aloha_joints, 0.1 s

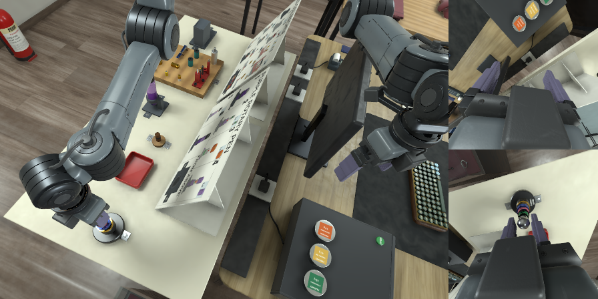R joints 25 11 27 61 37 -87 -25, 479 -533 1003, -1 0 -100, -66 -75 0, 34. L joints 35 -12 -20 74 7 -110 17, 573 32 1181, 0 0 -100, 0 -100 0, 94. Torso joints 706. Base. Camera 698 -355 1610, -46 23 -86, 28 95 11
[0.603, -0.207, -0.357, 1.292, 0.115, -1.926, 0.301, 1.00, 0.429, 0.197, 0.469, 1.056, 0.653, -1.518, -0.431, 0.36, 0.706, 0.000, 0.000, 0.000]

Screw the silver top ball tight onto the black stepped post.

[0.603, -0.207, -0.357, 1.292, 0.115, -1.926, 0.301, 1.00, 0.392, 0.201, 0.492, 1.101, 0.437, -1.539, -0.666, 0.36, 0.706, 0.000, 0.000, 0.000]
